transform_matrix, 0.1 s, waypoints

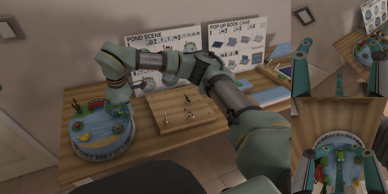R 463 -50 100, 0 0 -100, -87 50 0, 39, tips 0 -28 147, 24 14 147, -23 13 146. L 464 294 309, 76 -46 -46, -36 -89 28, 142, tips 0 82 147, 71 -41 147, -71 -41 147. Base. Head -19 46. Camera 101 -24 551, 65 -22 -72, -32 -95 0
right matrix: -0.502 -0.865 -0.001 0.463 -0.865 0.502 0.001 -0.050 0.000 0.001 -1.000 0.100; gripper: 0.039; thumb: 0.000 -0.028 0.147; index: 0.024 0.014 0.147; middle: -0.023 0.013 0.146
left matrix: 0.541 -0.364 0.758 0.464 0.043 -0.888 -0.457 0.294 0.840 0.280 -0.464 0.309; gripper: 0.142; thumb: 0.000 0.082 0.147; index: 0.071 -0.041 0.147; middle: -0.071 -0.041 0.147
base: 0.000 0.000 0.000
head: -0.327 0.804

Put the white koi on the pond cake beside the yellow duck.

right matrix: -0.502 -0.865 -0.001 0.463 -0.865 0.502 0.001 -0.052 0.000 0.001 -1.000 0.114; thumb: 0.000 -0.027 0.147; middle: -0.024 0.014 0.146
left matrix: 0.540 -0.365 0.759 0.464 0.042 -0.889 -0.457 0.294 0.841 0.279 -0.464 0.309
base: 0.000 0.001 0.000
